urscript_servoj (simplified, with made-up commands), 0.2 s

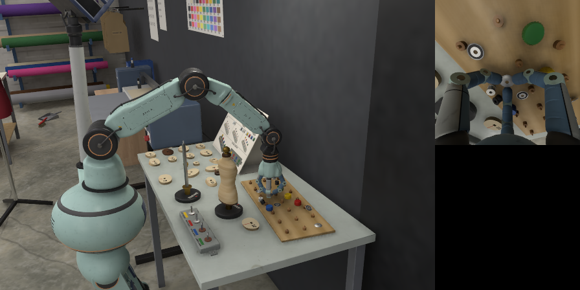R joints 12 53 77 1 46 52, 589 -130 25, 0 0 -100, 43 -90 0, 20, tips 0 -19 132, 15 8 132, -16 9 132. Torso joints 321. Base. Camera -77 -1394 782, 32 88 -35, 93 -35 -5
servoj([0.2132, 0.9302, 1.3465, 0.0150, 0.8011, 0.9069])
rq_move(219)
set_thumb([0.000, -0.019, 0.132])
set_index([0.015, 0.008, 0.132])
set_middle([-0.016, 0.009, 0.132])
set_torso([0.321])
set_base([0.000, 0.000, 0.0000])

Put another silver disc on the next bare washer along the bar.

servoj([0.2254, 0.8842, 1.3721, 0.0160, 0.8214, 0.8899])
rq_move(245)
set_thumb([0.000, -0.014, 0.130])
set_index([0.008, 0.005, 0.128])
set_middle([-0.009, 0.005, 0.128])
